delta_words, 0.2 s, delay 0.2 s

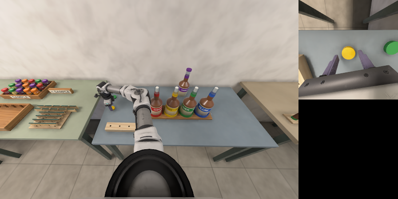R -331 691 540, 0 100 0, -21 0 98, 60. Base. Head 0 48. Camera 1464, 0 74 67, 100 0 0

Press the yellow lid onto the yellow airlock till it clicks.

R left 1 down 18 away 1 B500500500 E500500
